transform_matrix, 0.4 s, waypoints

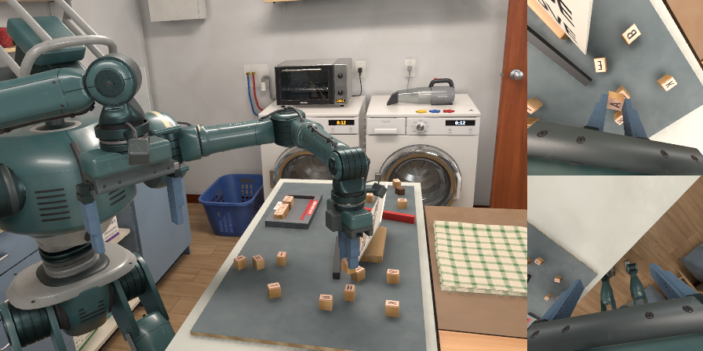R 478 -44 1174, 0 0 -100, 0 -100 0, 110. L 484 394 950, 0 0 -100, 94 -35 0, 25. Base. Camera 1075 -293 1456, -74 59 -33, 64 76 -7
right matrix: 1.000 0.000 0.000 0.478 0.000 -1.000 0.000 -0.044 0.000 0.000 -1.000 1.174; gripper: 0.110
left matrix: 0.354 0.935 0.000 0.484 0.935 -0.354 -0.005 0.394 -0.004 0.002 -1.000 0.950; gripper: 0.025
base: 0.000 0.000 0.000

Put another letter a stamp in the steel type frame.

left matrix: 0.089 0.996 -0.010 0.352 0.996 -0.089 -0.010 0.469 -0.011 -0.009 -1.000 0.953; gripper: 0.019
